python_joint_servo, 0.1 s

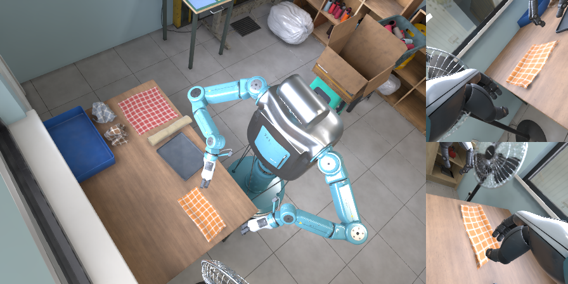R joints 68 41 -72 121 37 -64 45, 492 -70 122, 11 8 -99, 81 57 14, 29, tips 15 25 124, 21 69 125, 4 69 125. L joints 50 68 -57 131 35 -56 49, 472 229 118, 16 -5 -99, -93 34 -17, 30, tips 15 -24 124, 22 -69 125, 4 -70 125. Torso joints 256. Base. Camera 948 261 1505, -39 -31 -87, -78 61 13
right.servo_j([1.187, 0.714, -1.265, 2.109, 0.651, -1.118, 0.781])
right.gripper.move(0.029)
right.move_thumb(0.015, 0.025, 0.124)
right.move_index(0.021, 0.069, 0.125)
right.move_middle(0.004, 0.069, 0.125)
left.servo_j([0.872, 1.187, -0.995, 2.295, 0.605, -0.971, 0.847])
left.gripper.move(0.030)
left.move_thumb(0.015, -0.024, 0.124)
left.move_index(0.022, -0.069, 0.125)
left.move_middle(0.004, -0.070, 0.125)
torso.move(0.256)
base.move(0.000, 0.000, 0.000)

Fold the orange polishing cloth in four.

right.servo_j([1.201, 0.706, -1.268, 2.078, 0.696, -1.087, 0.732])
right.gripper.move(0.037)
right.move_thumb(0.015, 0.019, 0.124)
right.move_index(0.021, 0.074, 0.125)
right.move_middle(0.004, 0.074, 0.125)
left.servo_j([0.871, 1.186, -0.995, 2.295, 0.604, -0.971, 0.848])
left.move_thumb(0.015, -0.025, 0.124)
left.move_index(0.021, -0.068, 0.125)
left.move_middle(0.004, -0.069, 0.125)
